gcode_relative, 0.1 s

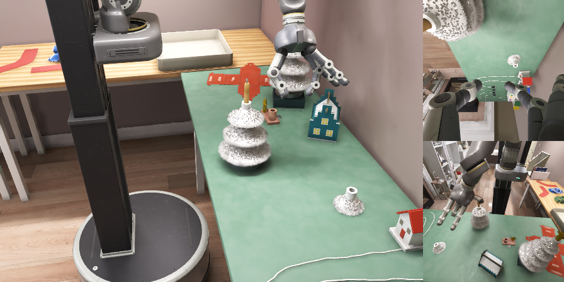R 526 -311 308, -2 -47 -88, 100 -8 2, 48, tips 0 -37 176, 30 125 157, 0 35 178, -30 124 157. Camera 147 -1252 793, 12 83 -55, 99 -15 -2

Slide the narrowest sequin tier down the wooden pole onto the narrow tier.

G91 G1 X14.5 Y-12.5 Z-13.4 A-1.1 B-0.4 C1.5 S48.2
